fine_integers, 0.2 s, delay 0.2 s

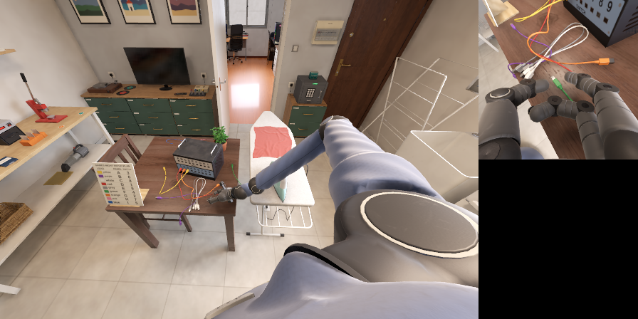R 732 -250 815, 65 36 -68, 27 -93 -23, 3, tips 0 -28 169, 15 20 178, -15 -25 119. Base. Camera 125 -54 1732, 61 -39 -69, -54 -84 0
73206,-25033,81499,-26027,-2423,-10549,288,0,-2784,16930,1517,2035,17829,-1517,-2526,11909,0,0,0

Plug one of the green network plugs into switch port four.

73114,-25380,80480,-25969,-2424,-10857,310,0,-2784,16931,1517,2035,17834,-1517,-2519,11901,-6,-5,-4
